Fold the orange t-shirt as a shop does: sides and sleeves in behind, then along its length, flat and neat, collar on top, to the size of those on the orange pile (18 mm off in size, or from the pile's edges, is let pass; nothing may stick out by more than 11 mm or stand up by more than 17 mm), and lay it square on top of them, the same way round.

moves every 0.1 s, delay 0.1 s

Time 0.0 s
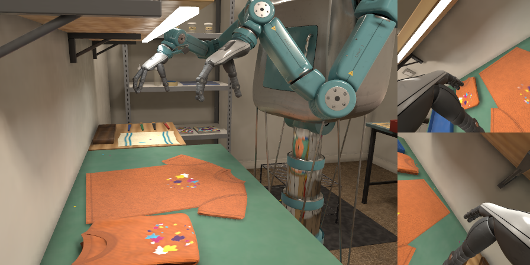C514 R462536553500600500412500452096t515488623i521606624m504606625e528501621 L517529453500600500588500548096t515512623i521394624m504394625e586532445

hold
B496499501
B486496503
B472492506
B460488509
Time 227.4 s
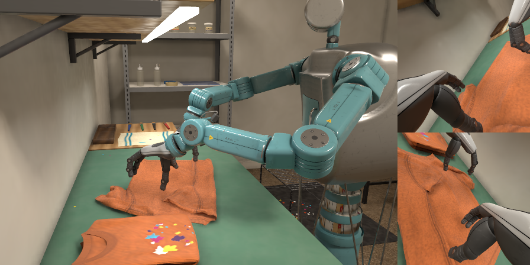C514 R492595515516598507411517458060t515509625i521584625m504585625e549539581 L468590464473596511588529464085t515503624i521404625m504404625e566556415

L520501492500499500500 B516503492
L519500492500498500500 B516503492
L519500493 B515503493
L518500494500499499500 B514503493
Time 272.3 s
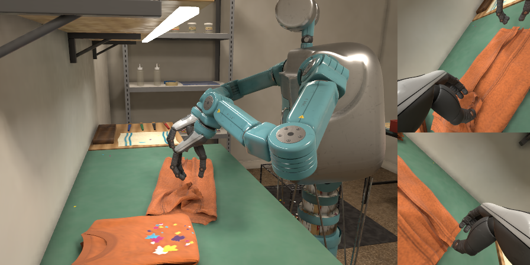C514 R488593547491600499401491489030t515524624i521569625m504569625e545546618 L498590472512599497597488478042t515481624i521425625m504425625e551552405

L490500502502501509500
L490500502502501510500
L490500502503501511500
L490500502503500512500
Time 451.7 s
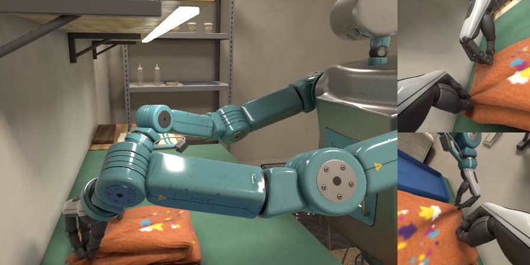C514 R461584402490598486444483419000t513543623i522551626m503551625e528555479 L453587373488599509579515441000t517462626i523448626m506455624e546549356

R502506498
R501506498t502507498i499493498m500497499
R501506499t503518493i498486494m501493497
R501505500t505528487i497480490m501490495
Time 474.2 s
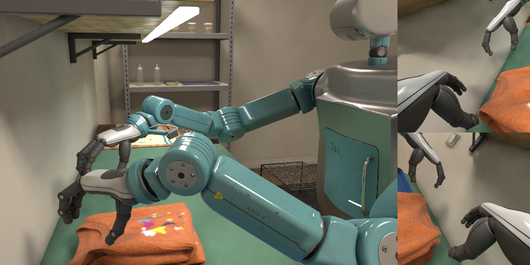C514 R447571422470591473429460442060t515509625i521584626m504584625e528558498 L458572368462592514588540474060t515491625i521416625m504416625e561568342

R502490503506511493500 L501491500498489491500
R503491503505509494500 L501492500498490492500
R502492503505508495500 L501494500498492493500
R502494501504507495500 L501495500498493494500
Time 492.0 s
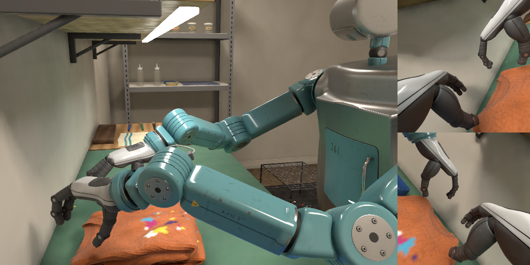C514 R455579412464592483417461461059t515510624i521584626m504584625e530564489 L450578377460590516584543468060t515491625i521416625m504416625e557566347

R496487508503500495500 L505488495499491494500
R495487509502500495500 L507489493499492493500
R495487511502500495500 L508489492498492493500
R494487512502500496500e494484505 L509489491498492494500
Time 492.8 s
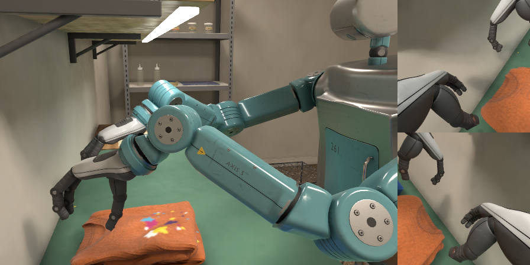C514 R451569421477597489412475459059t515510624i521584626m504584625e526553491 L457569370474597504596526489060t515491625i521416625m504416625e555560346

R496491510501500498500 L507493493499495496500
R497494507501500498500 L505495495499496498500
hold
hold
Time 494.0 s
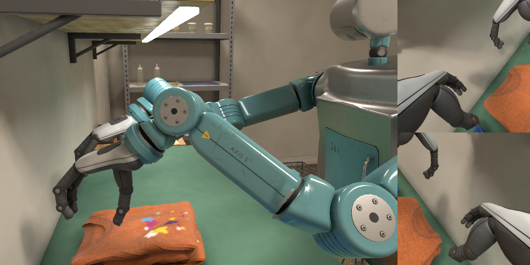C514 R449568418475596489413473459059t515510624i521584626m504584625e525551488 L460566367479598501598521496060t515491625i521416625m504416625e554558345

R499511481497500506500
R499511482497500507500
R499512484497500507500
R499513486497500506500
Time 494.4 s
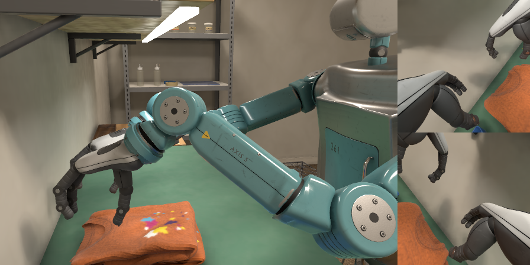C514 R448573409467593484416463460059t515510624i521584626m504584625e527555483 L460566367479598501598521496060t515491625i521416625m504416625e554558345

R499514489498500504500
R498514491499500502500
R498514492
R499514494
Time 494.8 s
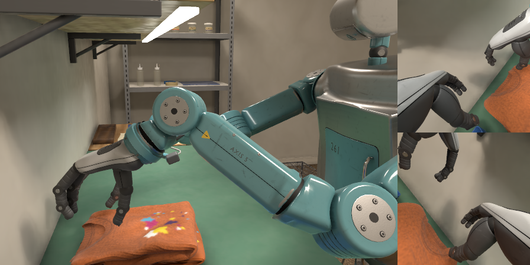C514 R447578405462591482418458461059t515510624i521584626m504584625e529558480 L460566367479598501598521496060t515491625i521416625m504416625e554558345

R499511496
R499509498
R499507499
R500506500
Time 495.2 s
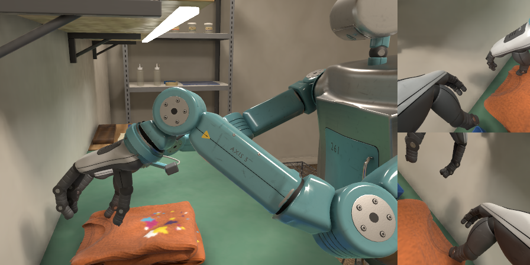C514 R447583403462591482418458461059t515510624i521584626m504584625e530560478 L460566367479598501598521496060t515491625i521416625m504416625e554558345

R500504500
R499504501
hold
R500502501
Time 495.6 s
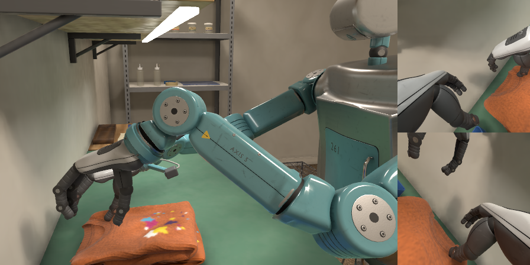C514 R446585403462591482418458461059t515510624i521584626m504584625e530561478 L460566367479598501598521496060t515491625i521416625m504416625e554558345

R500501502
R499501503
R498500504
R498500504
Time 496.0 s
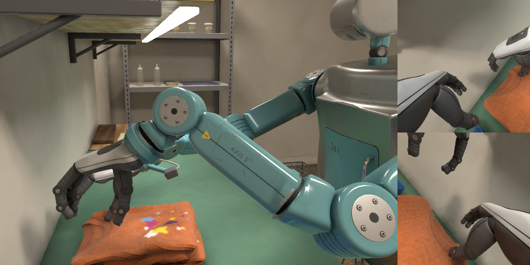C514 R446585404462591482418458461059t515510624i521584626m504584625e530561478 L460566367479598501598521496060t515491625i521416625m504416625e554558345

R498500505
R498500506
R497500506
R497500506
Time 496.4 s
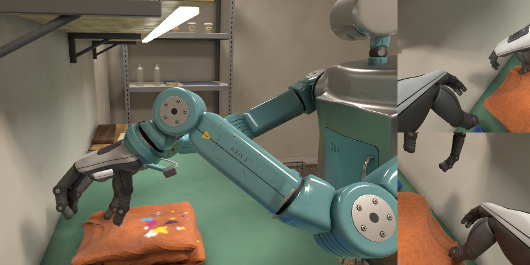C514 R445585407462591482418458461059t515510624i521584626m504584625e530561480 L460566367479598501598521496060t515491625i521416625m504416625e554558345

R497500506
R498500506
R498501506t500499500
R498501506
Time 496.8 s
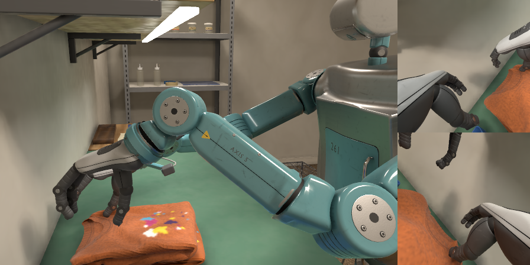C514 R444585409462591482418458461059t515510624i521584626m504584625e530561481 L460566367479598501598521496060t515491625i521416625m504416625e554558345

R498500506
R498500505
R498500504t500499501
R498500503
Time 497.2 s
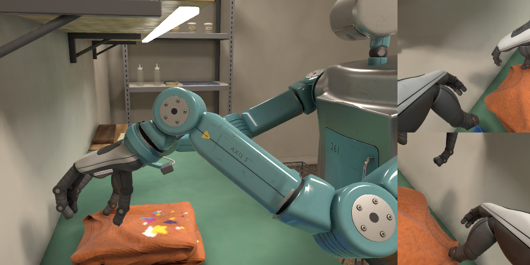C514 R443586411462591482418458461060t515509624i521584626m504584625e530561483 L460566367479598501598521496060t515491625i521416625m504416625e554558345

R499500502
hold
hold
Rt500500499
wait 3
R500500499
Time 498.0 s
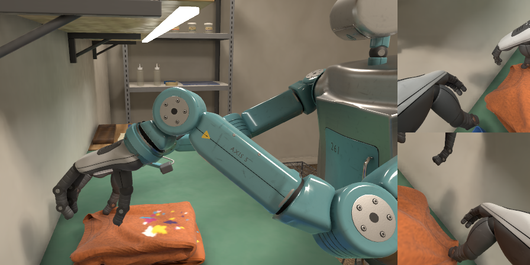C514 R443586412462591482418458461060t516509624i521584626m504584625e530561484 L460566367479598501598521496060t515491625i521416625m504416625e554558345

R501500498
R501500497t499500500
R502500497e499499501
R502500497e499499501
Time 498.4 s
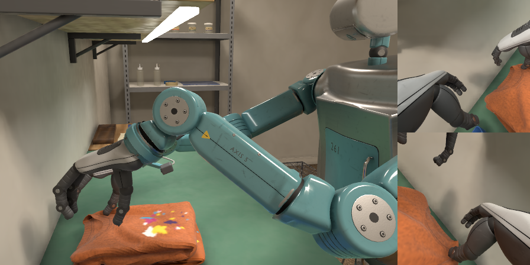C514 R443586411462591482418458461060t515509624i521584626m504584625e530561483 L460566367479598501598521496060t515491625i521416625m504416625e554558345

R501500497e500499499
R502500496
R502500496
R502501496
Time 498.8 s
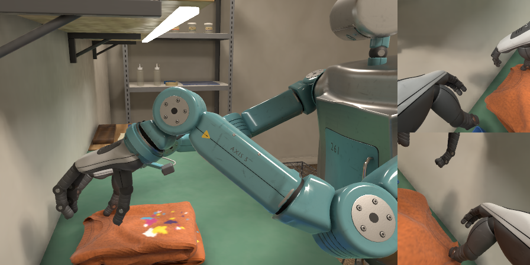C514 R444585410462591482418458461060t515509624i521584626m504584625e529561483 L460566367479598501598521496060t515491625i521416625m504416625e554558345

R502500496
R502500497
R501500497
hold
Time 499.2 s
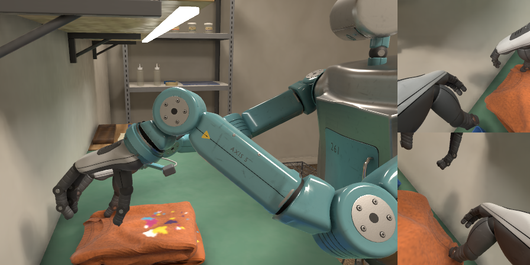C514 R445586408462591482418458461060t515509624i521584626m504584625e530561482 L460566367479598501598521496060t515491625i521416625m504416625e554558345

hold
hold
hold
L497502505500503501500
L495504510501505503500
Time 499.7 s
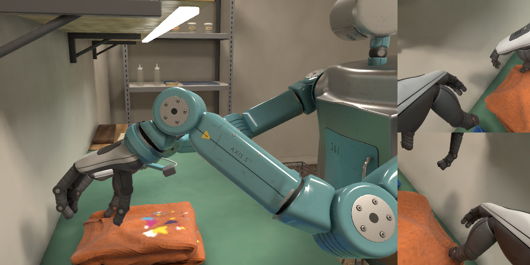C514 R445586408462591482418458461060t515509624i521584626m504584625e530561482 L460566367479598501598521495060t515491625i521416625m504416625e554558345

L493506514501507505500
L492506515502508506500
L492507516502509507500
L492508516502510508500
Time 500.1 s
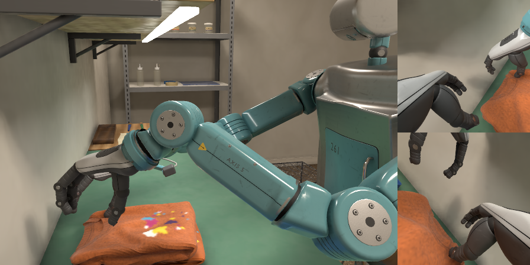C514 R445586408462591482418458461060t515509624i521584626m504584625e530561482 L457568373472596505595528485060t515491625i521416625m504416625e554560346

L491509516502510508500
L492510515502511508500
L493511514502512509500
L494512511502512509500
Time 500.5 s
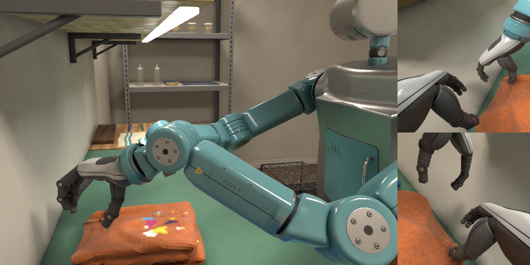C514 R445586408462591482418458461060t515509624i521584626m504584625e530561482 L453572380463592513587540472060t515491625i521416625m504416625e556564348

L494512509501508506500
L494512508501503503500
L494513507
L495513504
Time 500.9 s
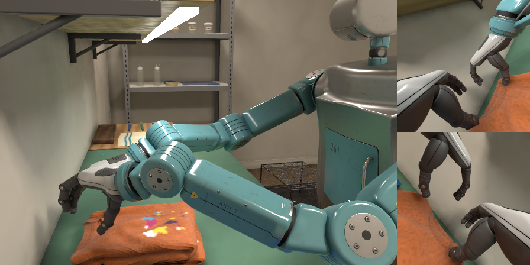C514 R445586408462591482418458461060t515509624i521584626m504584625e530561482 L450577385457588519581547464060t515491625i521416625m504416625e556566349

L497511503
L498509501
L499507500
L500507500
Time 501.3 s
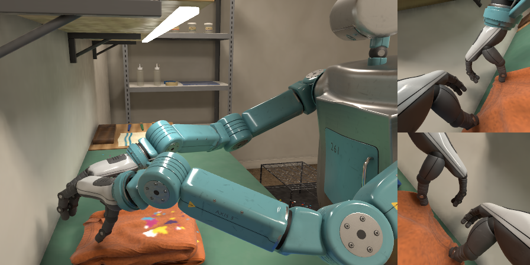C514 R445586408462591482418458461060t515509624i521584626m504584625e530561482 L449582386457588519581547464060t515491625i521416625m504416625e556567351

L500506500
L500504500
L500503500
hold
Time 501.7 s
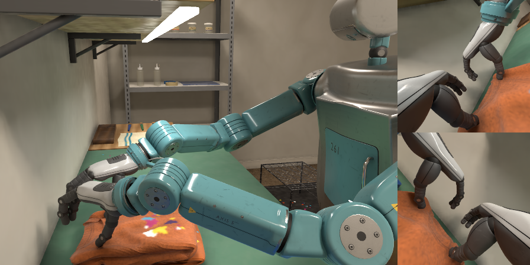C514 R445586408462591482418458461060t515509624i521584626m504584625e530561482 L449584386457588519581547465060t515491625i521416625m504416625e557568352

L501501499
R500500501 L501500498
L501500497
R499500502 L502500497
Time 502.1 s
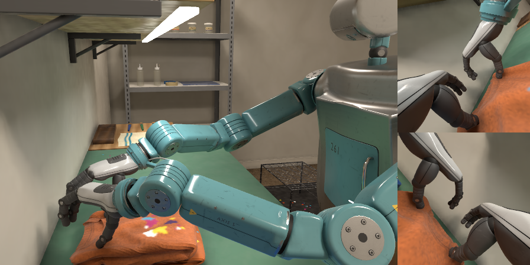C514 R445586408462591482418458461060t515509624i521584626m504584625e530561482 L449584385457588519581547465060t515491625i521416625m504416625e557568352

L502501496
R499500502 L502501496
L502500496
R500500502 L502500497
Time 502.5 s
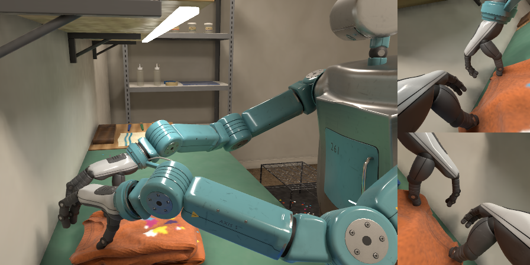C514 R444586409462591482418458461060t515509624i521584626m504584625e530561482 L450585384457588519581547465060t515491625i521416625m504416625e558569350

L501500497
R499500501 L501500498
Rt501500500 L501500498
R500500500
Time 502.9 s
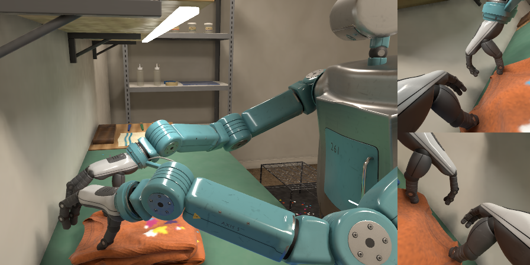C514 R444586410462591482418458461060t515509624i521584626m504584625e530561483 L451585383457588519581547465060t515491625i521416625m504416625e558569350

hold
hold
R500498500 L500498500
R500496500 L500496500
R500494500 L500494500
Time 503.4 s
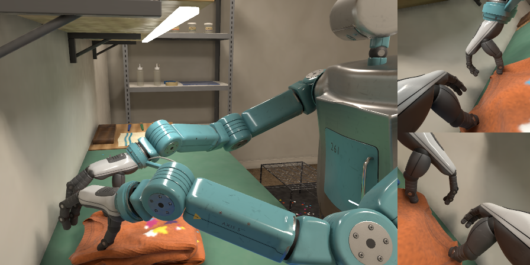C514 R444585409462591482418458461060t515509624i521584626m504584625e530561483 L451584382457588519581547465060t515491625i521416625m504416625e558569349

R500494500 L500494500
R500493500 L500493500
R500492500 L500492500
R500491501 L500491500499499499500
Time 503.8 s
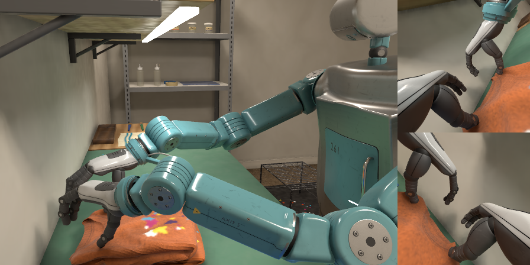C514 R444583409462591482418458461060t515509624i521584626m504584625e529560483 L451582382457588519581547465060t515491625i521416625m504416625e558568349

R500489502500500499500 L501490499499497498500
R502488505501500497500 L504488498499495496500
R504487508502500496500 L509487494499493494500
R507487513503500495500 L514486491498492493500
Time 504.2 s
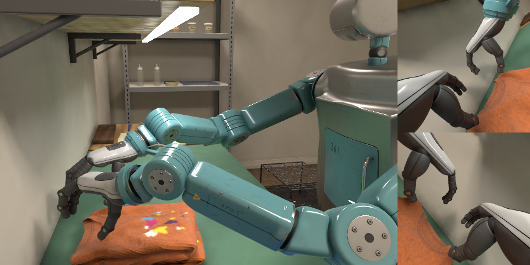C514 R445578410464592483417460461060t515509624i521584626m504584625e528558484 L451578382459590516584544467060t515491625i521416625m504416625e557567349

R510485517503500495500 L518487489498491493500
R512485519502500495500 L520487488498491493500
R514487519502500495500 L521488487498491493500e504496487
R516489516502500495500 L521489488498492494500
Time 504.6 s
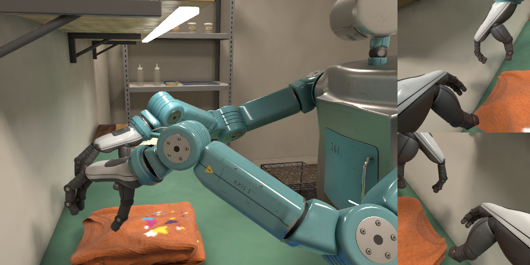C514 R449572417470595486414467460060t515509624i521584626m504584625e527556489 L459572377467594509591534478060t515491625i521416625m504416625e558566345

R517490513502500496500e498495515 L521490490498493494500
R517491512502500496500 L520491493499495495500
R518493511502500496500 L519492495500496496500
R518494510502500497500 L519494495500497496500
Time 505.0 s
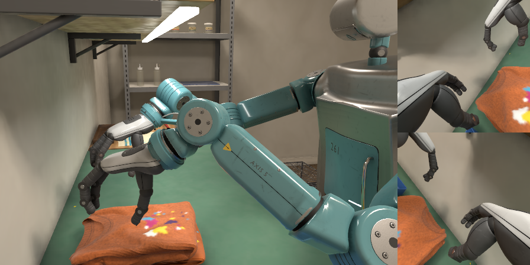C514 R457568423476596489413474459060t515509624i521584626m504584625e526555496 L468567372474597503596526487060t515491625i521416625m504416625e560565341

R518494510502500497500 L519495495500497496500
R518495510501500497500 L519495497500497497500
R518496510501500497500 L518496498499497497500
R517496509501500497500 L517496498499498497500
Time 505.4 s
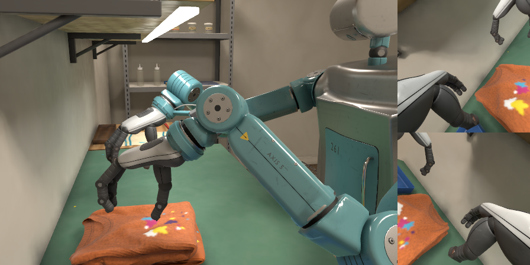C514 R465565428480598491412478458060t515509624i521584626m504584625e527555501 L476565370479598502597522492060t515491625i521416625m504416625e562565338

R516497508501500498500 L516497499500498497500
R514498507501500498500 L514498499
R512499506501500498500 L511498500500499498500
R507499504 L506499500
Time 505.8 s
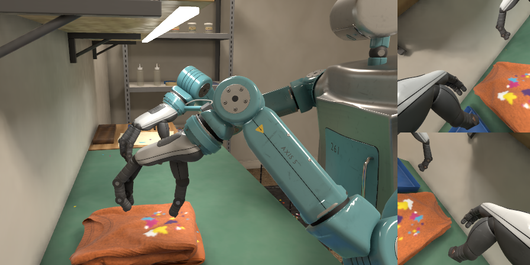C514 R472564431483598492411482458060t515509624i521584626m504584625e528556504 L483564369482598501598518494060t515491625i521416625m504416625e563566336

hold
hold
hold
L498503503500499499500t500506500i500494500m500494500
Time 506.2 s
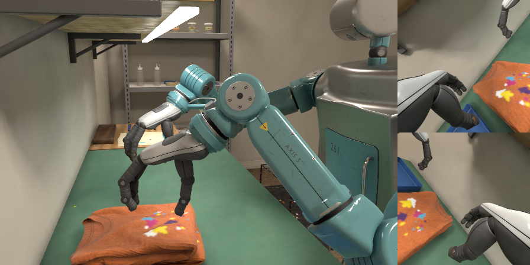C514 R474564432484598493411483458060t515509624i521584626m504584625e528556505 L485563369483599501598517495060t515491625i521416625m504416625e563566335

L496507507500498498500t500512500i500488500m500488500
L495509509500497498500t500516500i500484500m500484500
L495510509500497497500t500517498i500485499m500483500
L494511510500497497500
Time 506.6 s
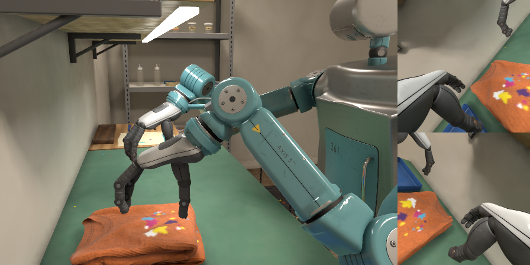C514 R474564432484598493411483458060t515509624i521584626m504584625e528556505 L484566372486599500599514498087t515504625i521401626m504402626e562566338

L493512510500496497500i500495499
L493512511500496497500
L494512510500496496500
L494513510500496496500
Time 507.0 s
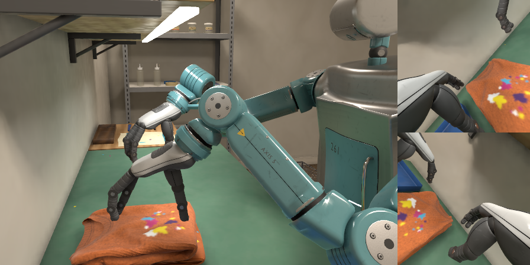C514 R474564432484598493411483458060t515509624i521584626m504584625e528556505 L481572377491600500600509503096t515512623i521395625m504394625e560566342

L494514509500495496500
L495514508500495496500
L496513507500496496500
L496513506500497497500
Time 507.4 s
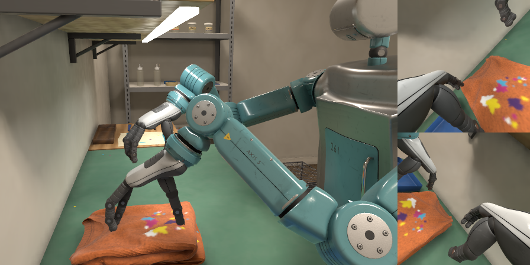C514 R474564432484598493411483458060t515509624i521584626m504584625e528556505 L479577380497600499599503510096t515512623i521396625m504394625e557566348

L496512505
L497512504
L498512503
L499510502
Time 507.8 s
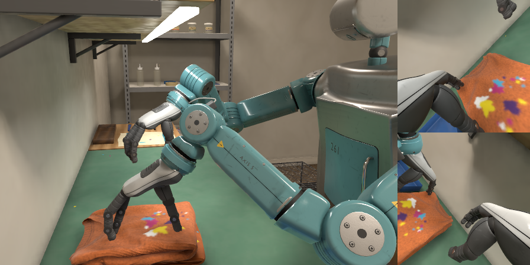C514 R474564432484598493411483458060t515509624i521584626m504584625e528556505 L478583382500600499599501512096t515512623i521396625m504394625e557568350

L499508501501500500500
L499507500
L500506500
L500505500
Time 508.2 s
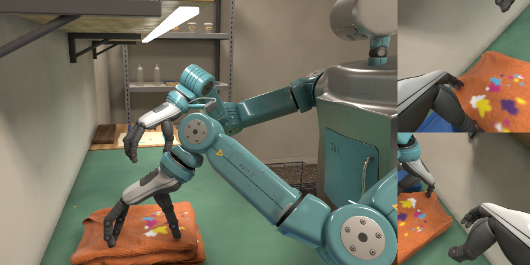C514 R474564432484598493411483458060t515509624i521584626m504584625e528556505 L477586383500600500599500512096t515512623i521396625m504394625e558569351

L500504499
L500504499
L500503500
L500502500
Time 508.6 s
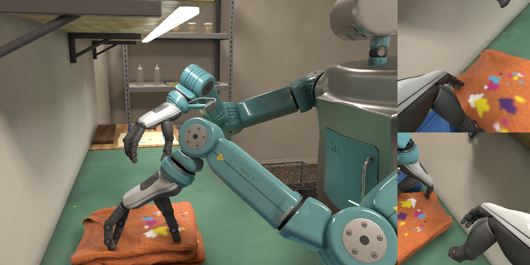C514 R474564432484598493411483458060t515509624i521584626m504584625e528556505 L477588383500600500599500512096t515512623i521396625m504394625e558570351

hold
L501501500
L502501500
L503500500
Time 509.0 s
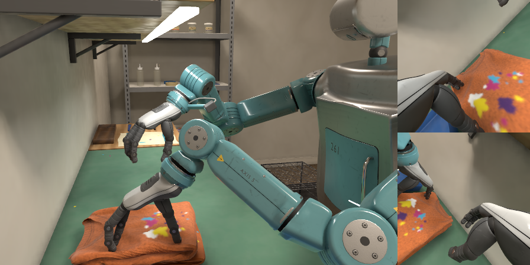C514 R474564432484598493411483458060t515509624i521584626m504584625e528556505 L478589383500600500599500512096t515512623i521396625m504394625e559571351

L503500500
L503500501
L503500501
L504500500
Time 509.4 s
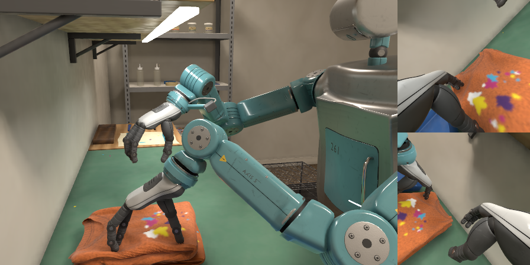C514 R474564432484598493411483458060t515509624i521584626m504584625e528556505 L479588383499600500599501512096t515512623i521396625m504394625e559571350

L504500500
L503500501
L503500501
hold
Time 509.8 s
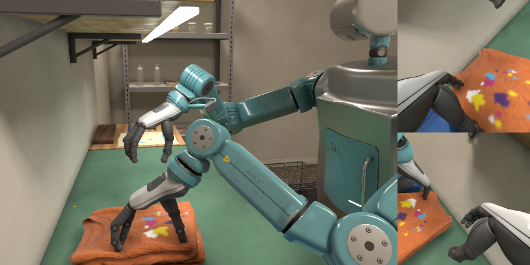C514 R474564432484598493411483458060t515509624i521584626m504584625e528556505 L480588383499600500599501512096t515512623i521396625m504394625e560572350

L502500500
hold
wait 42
L500501500
L500502500499500501500
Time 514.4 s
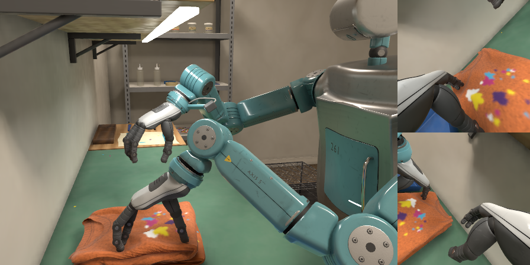C514 R474564432484598493411483458060t515509624i521584626m504584625e528556505 L481589383500600500599500512096t515512623i521396625m504394625e560572350

L501503500
L501503500500500502500
hold
L501501500
